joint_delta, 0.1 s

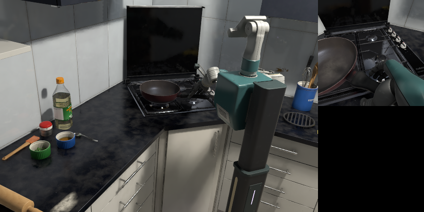R joints 72 33 -80 130 -143 95 -42, 470 40 1022, 19 54 -82, 81 -55 -17, 58, tips 15 10 124, 21 84 126, 4 83 125, -12 83 122, -28 86 109. Torso joints 733. Base. Camera -959 839 1751, 82 -35 -45, -36 -93 6

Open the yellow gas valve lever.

R532494531504549524493501t500500500i500501500m500500500r500500500l500500500 B500500500
